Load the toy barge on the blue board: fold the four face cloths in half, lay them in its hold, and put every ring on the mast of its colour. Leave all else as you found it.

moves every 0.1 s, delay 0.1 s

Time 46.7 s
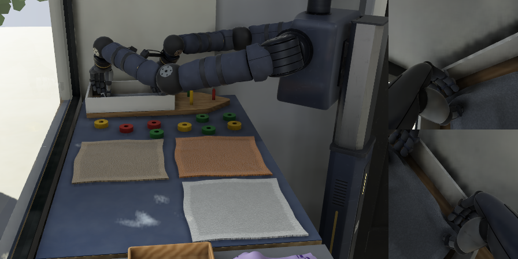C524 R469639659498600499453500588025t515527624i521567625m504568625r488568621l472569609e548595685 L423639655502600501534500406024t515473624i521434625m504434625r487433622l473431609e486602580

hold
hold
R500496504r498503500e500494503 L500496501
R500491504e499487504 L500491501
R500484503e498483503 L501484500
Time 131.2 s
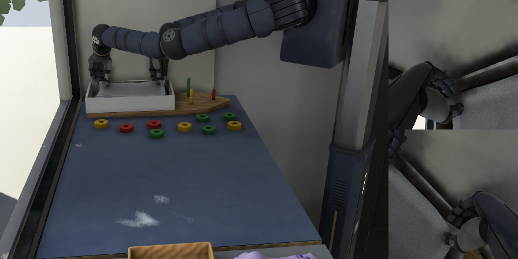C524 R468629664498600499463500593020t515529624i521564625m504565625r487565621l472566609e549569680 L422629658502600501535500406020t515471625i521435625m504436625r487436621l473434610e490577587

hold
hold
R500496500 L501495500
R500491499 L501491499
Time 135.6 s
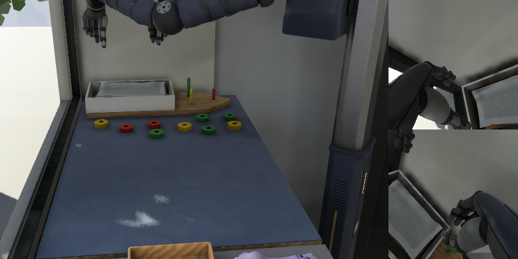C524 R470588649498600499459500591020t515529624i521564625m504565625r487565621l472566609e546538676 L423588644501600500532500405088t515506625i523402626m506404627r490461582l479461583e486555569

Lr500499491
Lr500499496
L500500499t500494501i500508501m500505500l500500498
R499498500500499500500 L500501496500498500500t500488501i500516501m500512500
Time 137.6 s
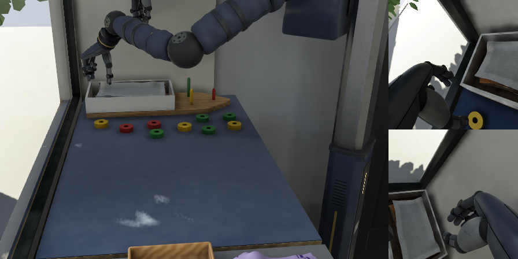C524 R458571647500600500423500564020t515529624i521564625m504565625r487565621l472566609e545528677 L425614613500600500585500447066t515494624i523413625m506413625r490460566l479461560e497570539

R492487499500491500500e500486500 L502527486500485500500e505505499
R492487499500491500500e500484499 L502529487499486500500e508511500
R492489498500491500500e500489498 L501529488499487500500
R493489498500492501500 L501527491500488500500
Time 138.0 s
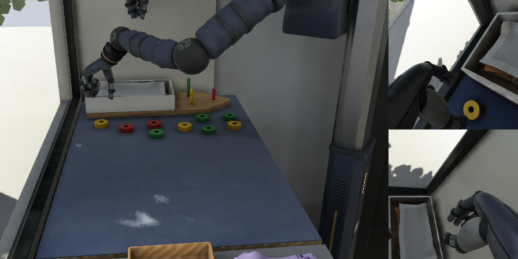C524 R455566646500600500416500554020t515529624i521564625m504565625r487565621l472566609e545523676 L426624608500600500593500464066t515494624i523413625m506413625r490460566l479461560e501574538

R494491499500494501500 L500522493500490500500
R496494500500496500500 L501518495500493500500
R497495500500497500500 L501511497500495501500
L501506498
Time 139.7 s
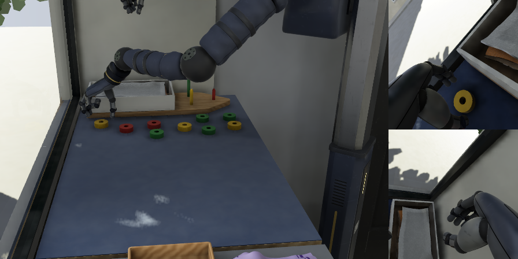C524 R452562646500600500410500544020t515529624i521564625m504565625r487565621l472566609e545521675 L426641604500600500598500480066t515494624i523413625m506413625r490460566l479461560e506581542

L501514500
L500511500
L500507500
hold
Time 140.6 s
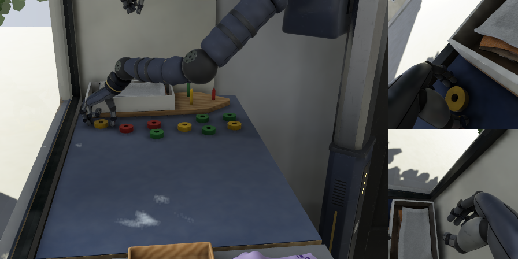C524 R452562646500600500410500544020t515529624i521564625m504565625r487565621l472566609e545521675 L426648604500600500598500480062t515492624i523415626m506415625r490460566l479461560e507582544

Lt500496500i500501500m500502500
Lt501487498i500506499m500506498r500500498l500500498
Lt500501500i500502500m500501500r499500500l500500499
Lt500495499i500505499m500505499r500500499l500500499
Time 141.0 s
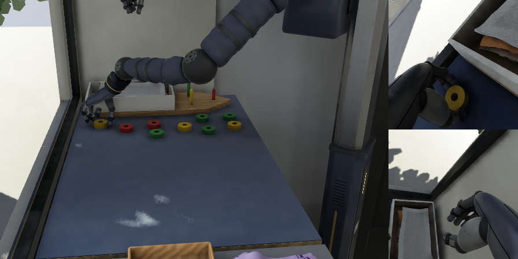C524 R452562646500600500410500544020t515529624i521564625m504565625r487565621l472566609e545521675 L426648604500600500598500481040t515480624i524425625m506425625r490460566l479461559e507582544

Lt500488498i499507499m500507499r500500497l500500498
Lt501488498i499505499m500505499l501500497
Lt501490498i500505499m500505499r500500497
Lt501493499i500504500r500500497l501499498
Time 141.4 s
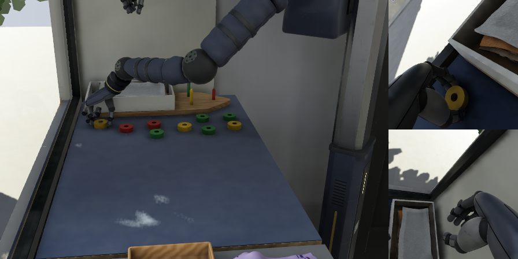C524 R452562646500600500410500544020t515529624i521564625m504565625r487565621l472566609e545521675 L426648604500600500598500481038t515480624i523427625m506426625r490460563l479461557e507582544

Lt500495500i500503500m500504500l500499498
Lt500496500m500503500r500499497l500499498
L500497500t500498500i500501500m500502500r500499499
L500494500r499499501l500500501
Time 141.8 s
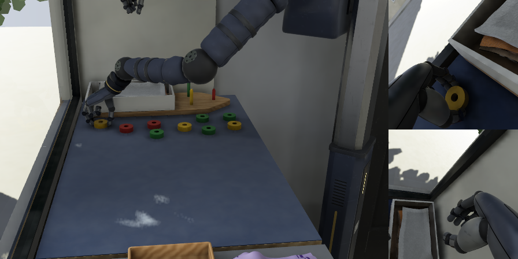C524 R452562646500600500410500544020t515529624i521564625m504565625r487565621l472566609e545521675 L426648604500600500598500481039t515481625i524427625m506427626r490459560l479460554e507582544

L500489500t500499500
L501485500m500501500r500500503l500501502
L501483500l500501502
L501482500t501499500r500501502l501501502
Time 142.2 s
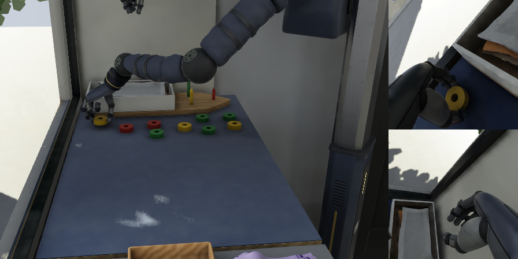C524 R452562646500600500410500544020t515529624i521564625m504565625r487565621l472566609e545521675 L426644604500600500598500481040t515482625i524427626m506427626r490459561l478460555e506581542

L502481501500499499500r500500502l501500502
L505482502r500500502
L510483503500499500500l500500501
L517484504499498500500l500500501
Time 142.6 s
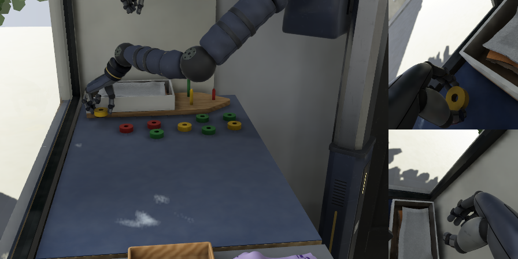C524 R452562646500600500410500544020t515529624i521564625m504565625r487565621l472566609e545521675 L426637604500600500598500481040t516482625i524427626m506427626r490459564l479461557e505580540

L523484505t500499500e502500488
L528484507500499500500
L532486508500498500500
L534487510
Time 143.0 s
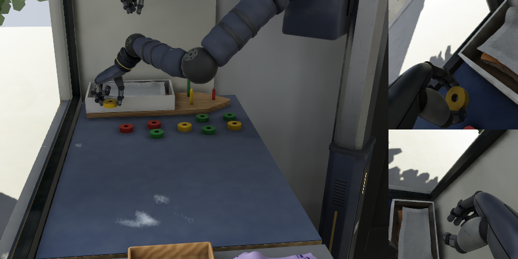C524 R452562646500600500410500544020t515529624i521564625m504565625r487565621l472566609e545521675 L436629606500600500599500483040t516483625i524427626m506427626r490459564l479461558e507580535

R501500501 L536489511500498499500r500500501
L537489512
L538491512500499499500
L537492512500499500500
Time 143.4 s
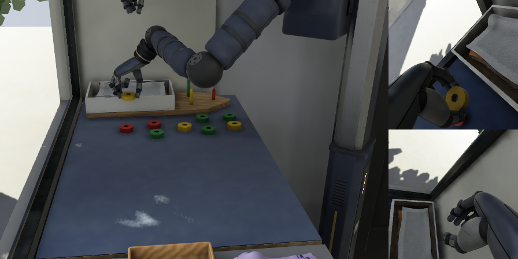C524 R452562646500600500410500544020t515529624i521564625m504565625r487565621l472566609e545521675 L451624610500600500599500486040t516483625i524427626m506427626r490459565l479461559e510582533

L535494512500498500500
L533494513
L531496513499498499500e503507509
L528496514
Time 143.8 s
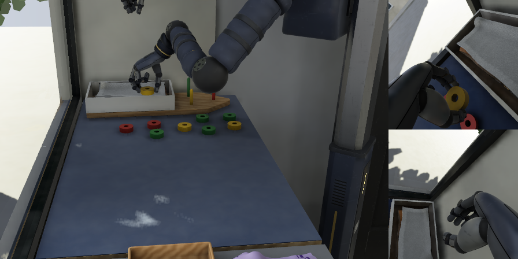C524 R452562646500600500410500544020t515529624i521564625m504565625r487565621l472566609e545521675 L466621615500600500599501489040t516483625i524427626m506427626r490459565l479461559e513586534

L525496515500498500500
L525497517
L525497518500498499500
L525497520
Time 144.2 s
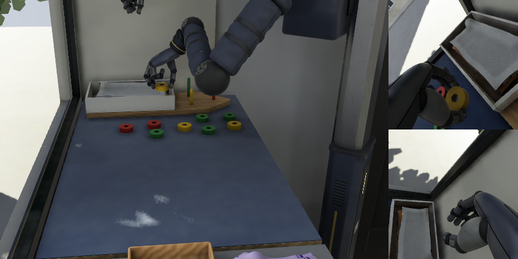C524 R452562646500600500410500544020t515529624i521564625m504565625r487565621l472566609e545521675 L478620620500600500600500491040t516483625i524427626m506427626r490459565l479461559e515589540

L524497522500498500500
L524498523
L523498524500498500500t499499500
L522498524e503506528
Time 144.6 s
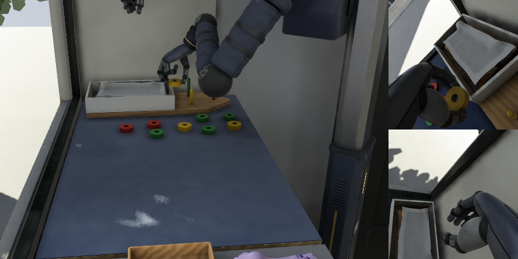C524 R452562646500600500410500544020t515529624i521564625m504565625r487565621l472566609e545521675 L487618628500600500600500494040t516483625i524427626m506427626r490459565l479461559e518594550

L520498523500498500500
L517499521
L515500518500499499500
L513500515
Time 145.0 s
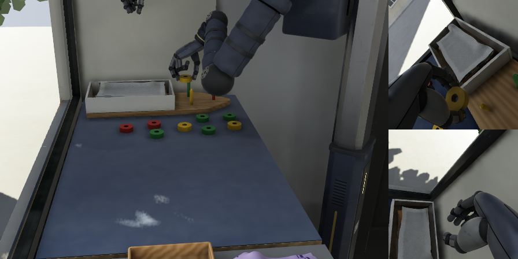C524 R452562646500600500410500544020t515529624i521564625m504565625r487565621l472566609e545521675 L497618639500600500600500497041t515483625i524427626m506427626r490459565l479461559e520597561

L510499512500499500500
L507499510
L504500506
L502500503
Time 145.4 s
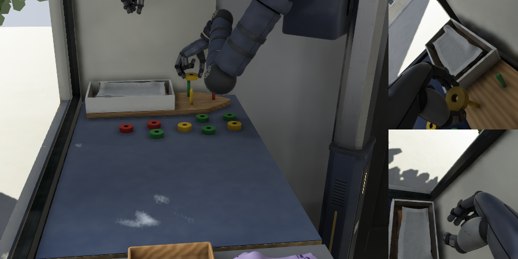C524 R452562646500600500410500544020t515529624i521564625m504565625r487565621l472566609e545521675 L501618644500600500600500498041t515483625i524427626m506427626r490459565l479461559e522598568

hold
hold
hold
L500505499
L500510498
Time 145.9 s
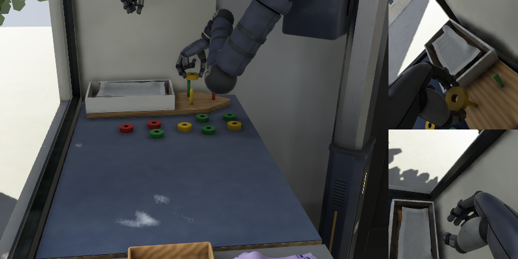C524 R452562646500600500410500544020t515529624i521564625m504565625r487565621l472566609e545521676 L502618645500600500600500498041t515483625i524427626m506427626r490459565l479461559e522598569

L499513498
L499514499
L500514499
L500512499e500500495
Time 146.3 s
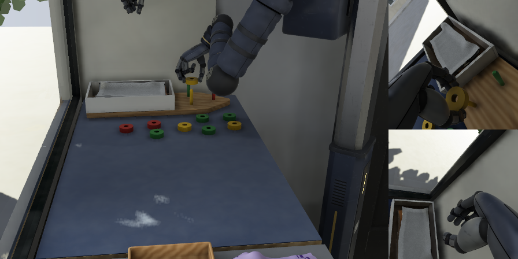C524 R452562646500600500410500544020t515529624i521564625m504565625r487565621l472566609e545521676 L501623644500600500600500498041t515483625i524427626m506427626r490459565l479461559e524599566

L500509499
L499507500
L500506500
L500506500
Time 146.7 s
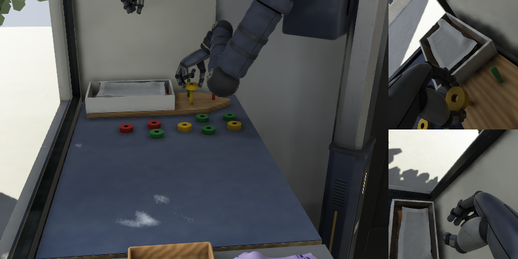C524 R452562646500600500410500544020t515529624i521564625m504565625r487565621l472566609e545521676 L501627644500600500600500498041t515483625i524427626m506427626r490459565l479461559e524599565

L500507500
L500508500
L501505499
hold
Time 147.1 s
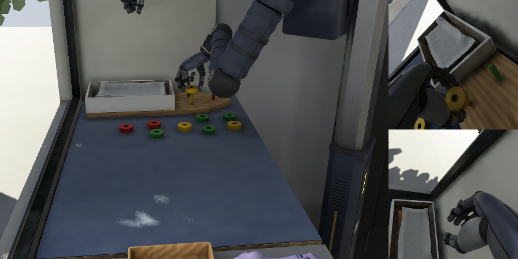C524 R452562646500600500410500544020t515529624i521564625m504565625r487565621l472566609e545521676 L501630644500600500600500498041t515483625i524427626m506427626r490459565l479461559e525600564

hold
hold
L500505501
L500510501
L500513500
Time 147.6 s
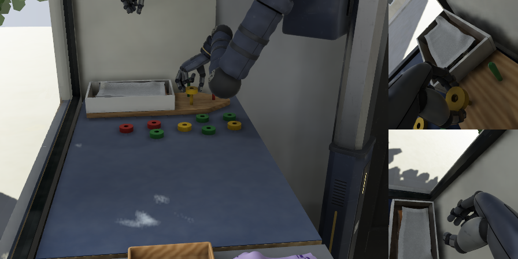C524 R452562646500600500410500544020t515529624i521564625m504565625r487565621l472566609e545521676 L501631644500600500600500498041t515483625i524427626m506427626r490459565l479461559e525600564

L500514500
L500514500
L501512500
L501507500
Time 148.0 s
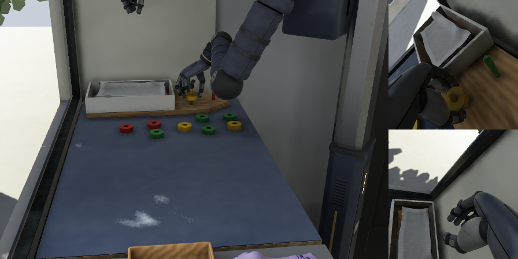C524 R452562646500600500410500544020t515529624i521564625m504565625r487565621l472566609e545521676 L501637644500600500600500498041t515483625i524427626m506427626r490459565l479461559e527601563

hold
L500500500
hold
Lm500500499
Lt500499500m500500499
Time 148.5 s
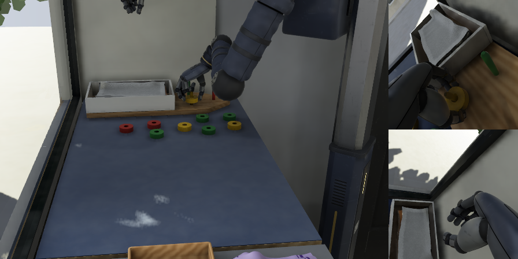C524 R452562646500600500410500544020t515529624i521564625m504565625r487565621l472566609e545521676 L501639644500600500600500498041t515483625i524427626m506427626r490459565l479461559e527601562

Lt500501500i500499500m500499500
Lt500503500i500497500m500498501
Lt500504500i500496500m500496501
Lt500508500i500491500m500491500
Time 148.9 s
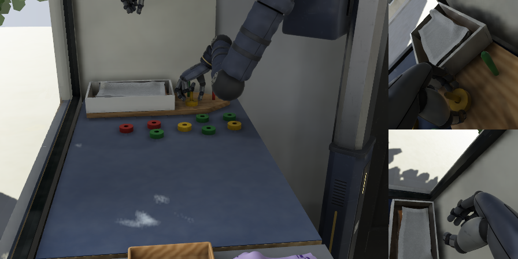C524 R452562646500600500410500544020t515529624i521564625m504565625r487565621l472566609e545521676 L501639644500600500600500498044t515485625i524425626m506425626r490459565l479461559e527601562

Lt500505500i500492500l500500501
hold
hold
hold
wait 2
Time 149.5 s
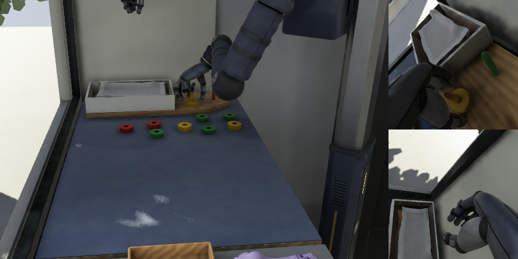C524 R452562646500600500410500544020t515529624i521564625m504565625r487565621l472566609e545521676 L501639644500600500600500498058t515490625i524417626m506417626r490459565l479461559e527601562

L500495500t500502500i500497500m500497500
L500489500
L500484500e494497503
L501481500e493497504
L501478500e493497505
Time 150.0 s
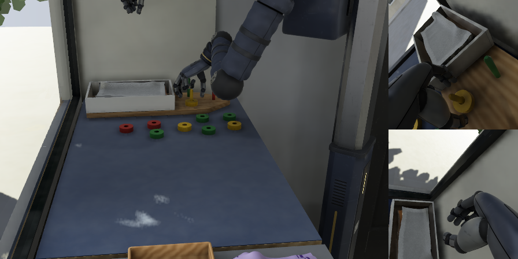C524 R452562646500600500410500544020t515529624i521564625m504565625r487565621l472566609e545521676 L501635644500600500600500498063t515492625i524414626m506414626r490459565l479461559e526600563

L500477499
L498480497500503500500
L496485492499506500500
L488489483499508500500
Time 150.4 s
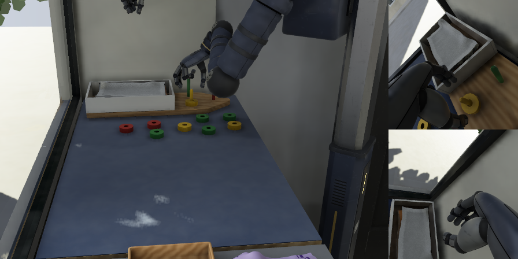C524 R452562646500600500410500544020t515529624i521564625m504565625r487565621l472566609e545521676 L501627644500600501600500497063t515492625i524414626m506414626r490459565l479461559e523599564

R500500499 L481491474500509500500
L479495470500509500500
L479498470500507500500e490485461
L480500472e492485465
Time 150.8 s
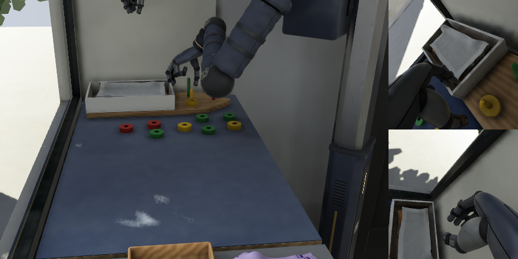C524 R452562646500600500410500544020t515529624i521564625m504565625r487565621l472566609e545521675 L494622634500600500599500484063t515492625i524414626m506414626r490459565l479461559e519595552

L481500474
L482502474
L481503473
L480503473
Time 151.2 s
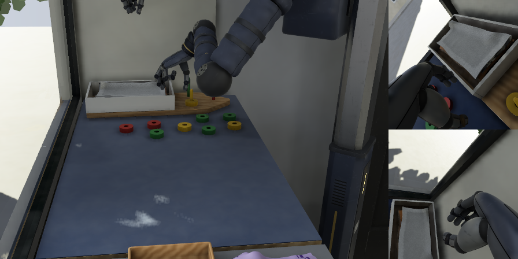C524 R452562646500600500410500544020t515529624i521564625m504565625r487565621l472566609e545521675 L486622623500600500598500481063t515492625i524414626m506414626r490459565l479461559e516589538

L480504474
L480504475
L479505477
L478505479500501500500e497483481
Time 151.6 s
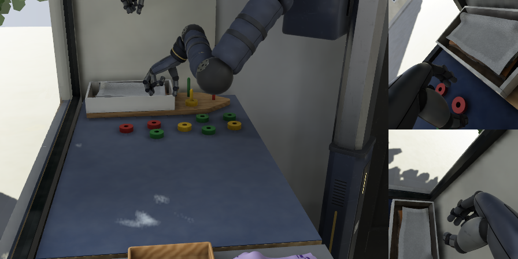C524 R452562646500600500410500544020t515529624i521564625m504565625r487565621l472566609e545521675 L477624612500600500598500481063t515492625i524414626m506414626r490459565l479461559e516584527

L478506481500502500500
L476506483500503500500
L476509484500505500500
L475510485500506500500
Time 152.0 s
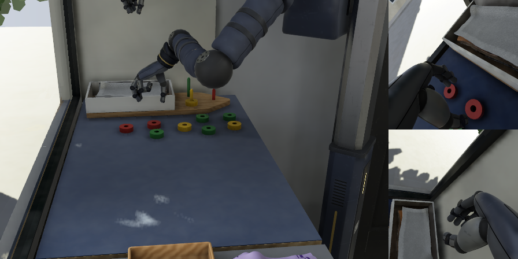C524 R452562646500600500410500544020t515529624i521564625m504565625r487565621l472566609e545521675 L467627604501600500598499478063t515492625i524414626m506414626r490459565l479461559e514577521

L475512486501506500500
L476512488501506501500
L479512490500505501500
L482510492500504500500
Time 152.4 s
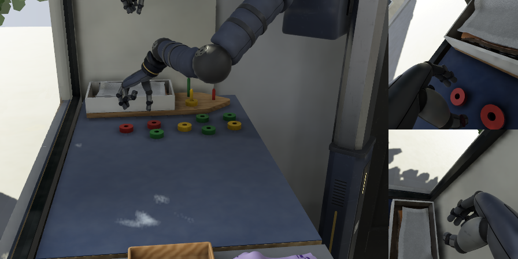C524 R452562646500600500410500544020t515529624i521564625m504565625r487565621l472566609e545521675 L456632598501600500595500469063t515492625i524414626m506414626r490459565l479461559e513573517

L485509494500503500500
L489507496500502501500
L492505497500502501500
hold
